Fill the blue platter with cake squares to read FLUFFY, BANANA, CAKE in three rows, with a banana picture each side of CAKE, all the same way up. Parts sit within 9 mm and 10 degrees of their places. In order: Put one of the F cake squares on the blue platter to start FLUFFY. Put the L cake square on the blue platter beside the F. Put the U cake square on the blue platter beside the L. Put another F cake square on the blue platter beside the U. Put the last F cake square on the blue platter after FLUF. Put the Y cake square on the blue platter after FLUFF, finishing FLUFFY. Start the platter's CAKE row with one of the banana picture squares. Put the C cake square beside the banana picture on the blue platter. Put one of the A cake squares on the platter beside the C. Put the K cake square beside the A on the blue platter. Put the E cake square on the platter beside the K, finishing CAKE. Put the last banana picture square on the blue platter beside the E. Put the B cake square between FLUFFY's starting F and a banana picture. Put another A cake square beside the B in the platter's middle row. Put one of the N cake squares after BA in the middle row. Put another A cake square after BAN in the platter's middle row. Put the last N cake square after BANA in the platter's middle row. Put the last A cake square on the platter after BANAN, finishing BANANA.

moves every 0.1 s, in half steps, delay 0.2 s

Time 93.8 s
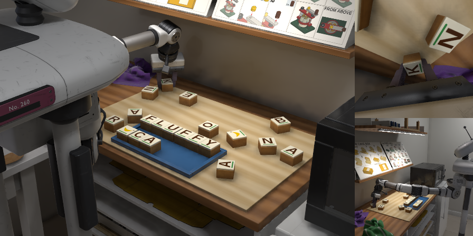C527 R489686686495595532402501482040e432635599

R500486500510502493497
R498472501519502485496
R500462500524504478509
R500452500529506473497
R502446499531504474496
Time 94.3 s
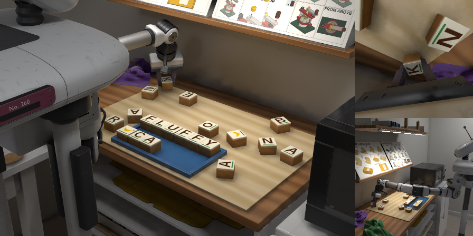C527 R489682686503591541402510484038e421633597

R500452487525502480509
R500464470517498486500e446496479
R498480446508492494500
R500490423497488499497
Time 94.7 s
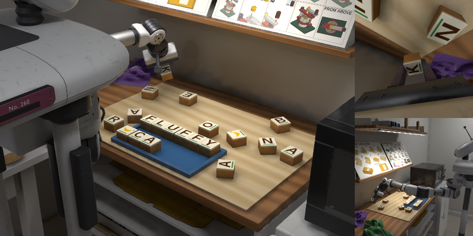C527 R489672683518580558405529490037e407631593

R500496398491482505500
R499498380490478507500
R498500369489478508509
R499502367484476509500
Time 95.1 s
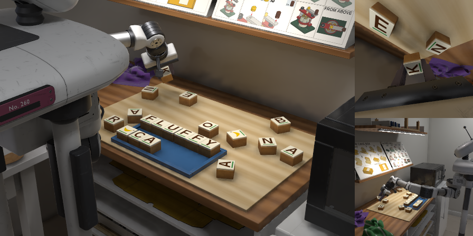C527 R489670668514580559406530482037e402627590

R498502365483476507500
R500502364483476507497e510490501
R500500364483476507509e515508510
R500500366485476506500e524500510
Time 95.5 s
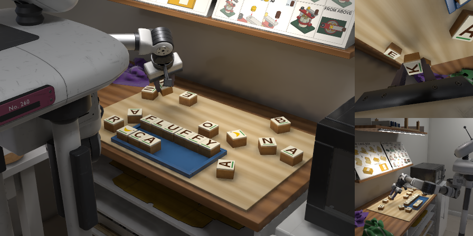C527 R488671637499586552410522462037e401619586

R500502364485476506500
R499500362483476507500
R500500364482476505509
R500500366484476504500
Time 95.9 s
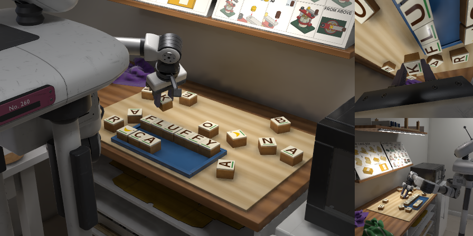C527 R488671612489590543416515447036e404618588

R500500373484476504500
R498500383486478503500
R499500405488484502500
R501500429489488501500
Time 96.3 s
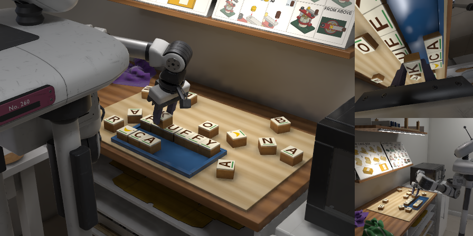C527 R488671584481593531427507432037e412613589

R501502456492492502500
R501504477496496500500
hold
R501500497
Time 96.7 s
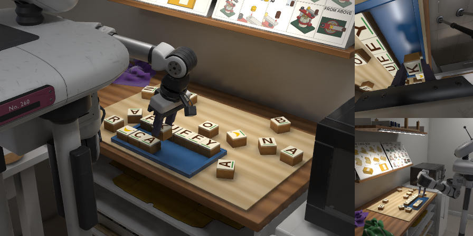C527 R487672568477595522433501425037e417610589

hold
hold
hold
R502512499
R502528499501500502500
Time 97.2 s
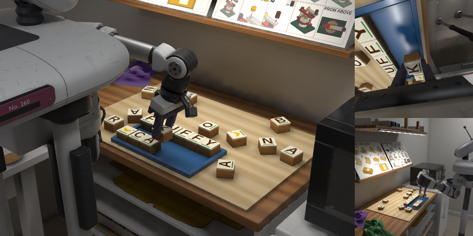C527 R488672567477595522434501425037e418611590

R502544499
R500550500
R500546500
R498536501
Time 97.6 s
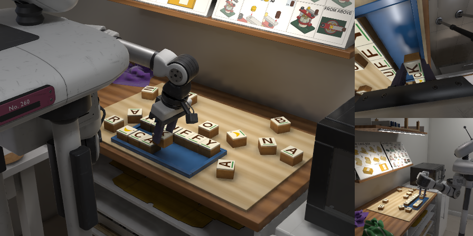C527 R488677567476595522434501425037e420612591

R498522501
R498510501500500500511
hold
R500502500
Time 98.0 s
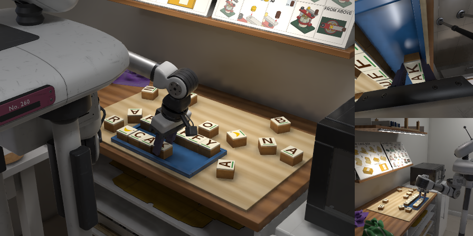C527 R488685567476595522434501425037e421615592

hold
hold
hold
R500490500
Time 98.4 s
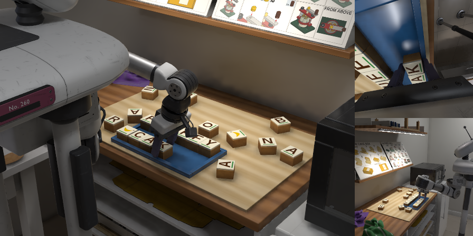C527 R487686567476595522434501425048e421616592

R500478500
R500468500
R499462503
R502460512499504498500
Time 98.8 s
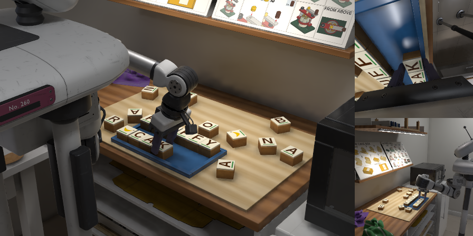C527 R487683567476595522434501425048e420615592

R505462527499512498506
R511474546496524497500
R515486567496532497500
R521496589498542496500
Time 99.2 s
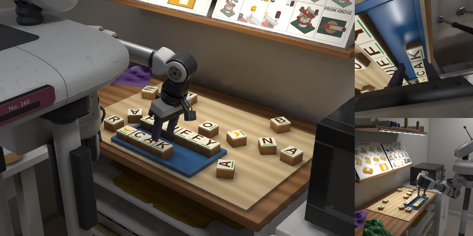C527 R488675571479595523429501429048e417613590

R524500603499550494500
R526500611500554496500
R526500616503556496500
R529500616504556495500
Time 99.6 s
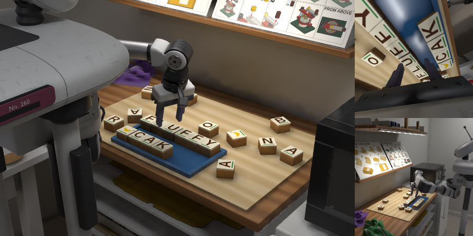C527 R494673593491596526408502460054e409622591

R526500616506556494500
R526500616509556495500
R529500616510556497500
R529500616512556498500
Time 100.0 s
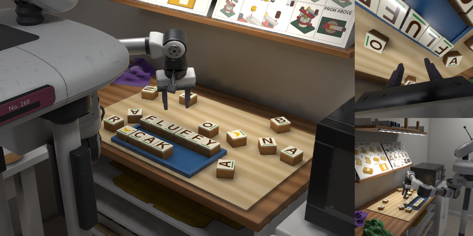C527 R498673615504596529400505495054e407628592

R528502615515556499500
R526506608517552498500
R525512598515546499500
R522518579513536500500
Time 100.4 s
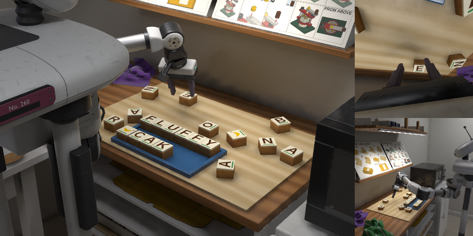C527 R504673639517593533407504536054e408633594

R516520559512528501500
R512514535509518500500
R507508517506508499500
R504502507502504499500
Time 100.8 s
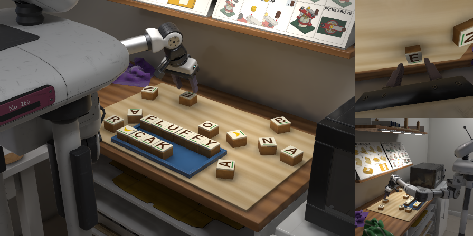C527 R508677655526590536419500559054e412639596

hold
hold
hold
hold
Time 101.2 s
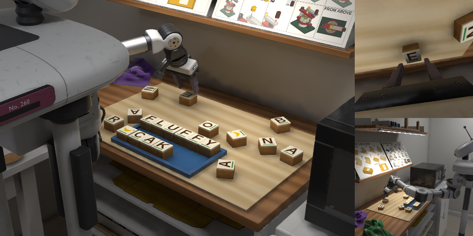C527 R509677656527589536420500560054e413639596

R500508500
R500518500e501514502
R500532500e496524500
R500540500500498500497
R500534500
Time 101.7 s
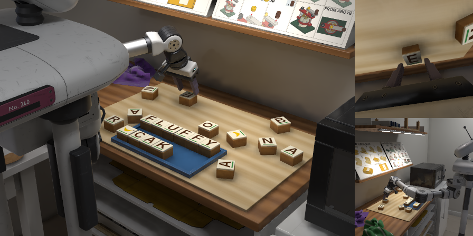C527 R509680656527589536420500560054e412640596

R500522500
R500510500500500500496
hold
R500500500500500500497
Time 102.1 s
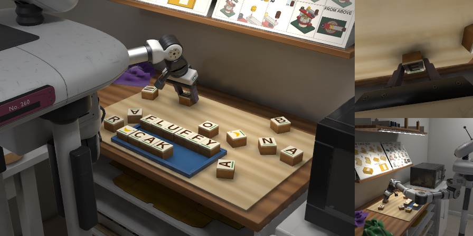C527 R509686656526589536420500559050e412644596

hold
R500500500500500500497
hold
R500500500500500500497
